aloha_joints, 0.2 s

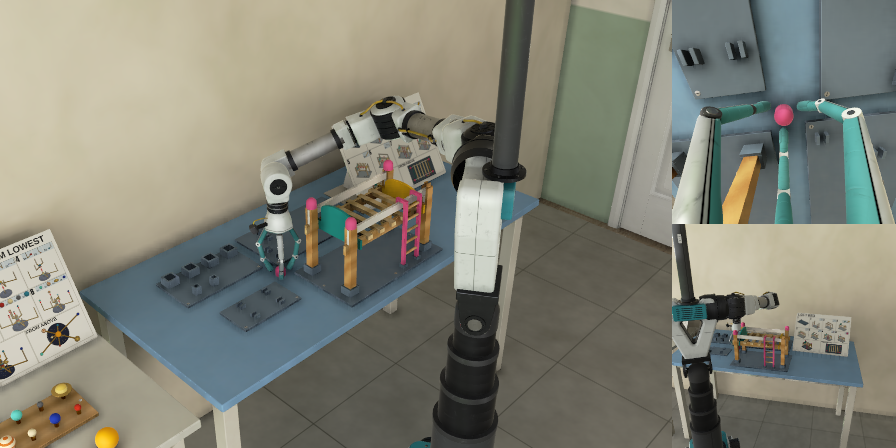R joints 80 49 -103 74 -92 67 -86, 578 -299 8, 0 0 -100, 39 -92 0, 46, tips 0 -30 200, 25 15 200, -26 14 200. Torso joints 380. Base. Camera -35 1464 1296, 21 -83 -52, -97 -25 0
[1.400, 0.853, -1.801, 1.296, -1.603, 1.174, -1.502, 0.26, 0.000, -0.030, 0.200, 0.025, 0.015, 0.200, -0.026, 0.014, 0.200, 0.380, 0.000, 0.000, 0.000]

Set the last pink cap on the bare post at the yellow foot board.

[1.400, 0.852, -1.801, 1.295, -1.603, 1.174, -1.502, 0.25, 0.000, -0.027, 0.200, 0.023, 0.013, 0.200, -0.023, 0.013, 0.200, 0.380, 0.000, 0.000, 0.000]
